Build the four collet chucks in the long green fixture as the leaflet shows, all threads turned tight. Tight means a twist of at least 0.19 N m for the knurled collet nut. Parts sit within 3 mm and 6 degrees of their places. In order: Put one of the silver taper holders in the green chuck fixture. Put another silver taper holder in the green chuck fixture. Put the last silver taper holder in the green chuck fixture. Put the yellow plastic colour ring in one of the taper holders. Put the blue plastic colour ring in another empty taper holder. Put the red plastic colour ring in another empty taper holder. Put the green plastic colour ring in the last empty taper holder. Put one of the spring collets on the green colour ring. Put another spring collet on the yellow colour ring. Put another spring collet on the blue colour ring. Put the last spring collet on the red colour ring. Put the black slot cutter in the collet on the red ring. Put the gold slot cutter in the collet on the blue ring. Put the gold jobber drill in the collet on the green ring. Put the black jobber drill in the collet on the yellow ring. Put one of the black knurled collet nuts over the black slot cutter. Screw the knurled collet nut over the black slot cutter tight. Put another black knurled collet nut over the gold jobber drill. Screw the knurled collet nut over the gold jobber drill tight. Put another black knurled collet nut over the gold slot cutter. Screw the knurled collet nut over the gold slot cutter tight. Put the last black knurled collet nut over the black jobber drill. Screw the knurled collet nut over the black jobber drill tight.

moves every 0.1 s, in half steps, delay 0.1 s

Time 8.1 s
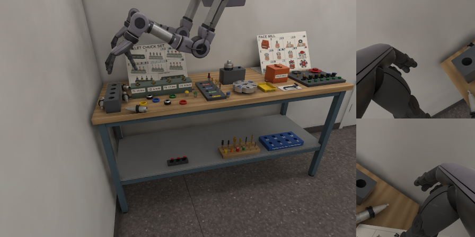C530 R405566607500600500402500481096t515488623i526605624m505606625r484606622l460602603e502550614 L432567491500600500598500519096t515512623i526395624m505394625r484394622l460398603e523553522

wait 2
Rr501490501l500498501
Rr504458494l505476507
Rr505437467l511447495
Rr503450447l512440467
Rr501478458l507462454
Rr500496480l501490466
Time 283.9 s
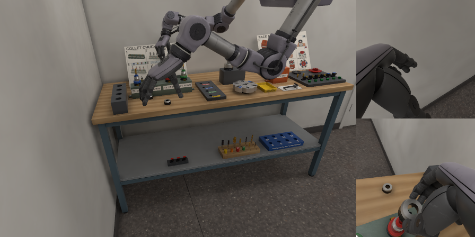C530 R479578575517598489444500417035t515521625i523570626m505570625r488542556l472540551e562534600 L485567405500600500598500517096t515512623i526395624m505394625r484394622l460398603e577552434

R500500500
hold
hold
R497514499
R497528499
R497536499
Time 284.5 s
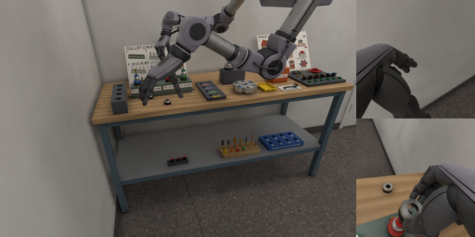C530 R479579575517598489445500417035t515521625i523570626m505570625r488542556l472540551e562535599 L485567406500600500598500517096t515512623i526395624m505394625r484394622l460398603e577552434

R498540501
R500538500
R499534498
R500526500
R500520500
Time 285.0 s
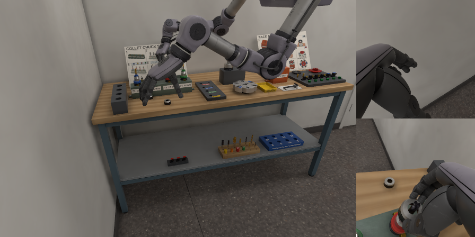C530 R478590575517598489445500417035t515521625i523570626m505570625r488542556l472540551e561538594 L485567405500600500598500517096t515512623i526395624m505394625r484394622l460398603e577552434

R500510500
hold
hold
R501502502
R501508502
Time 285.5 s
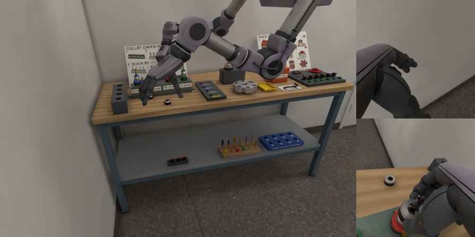C530 R478592575517598489445500417035t515521625i523570626m505570625r488542556l472540551e561539593 L485567405500600500598500517096t515512623i526395624m505394625r484394622l460398603e577552434

R500510500
R500510500
R500510500
R500510500
R500508500
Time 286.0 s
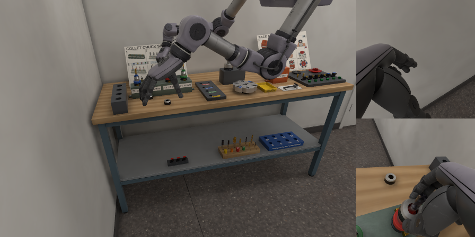C530 R478596575517598489445500417035t515521625i523570626m505570625r488542556l472540551e561540591 L485567405500600500598500517096t515512623i526395624m505394625r484394622l460398603e577552434

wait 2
R501502502t501511498i500494499m500495499
Rt499500500i500499500m500499500
Rt500499500i500501500m500501500
hold
Rt500499500i500501500m500501500
R500500500501500504500m500501500
R504500501508500512500t500495500i500505500m500505500
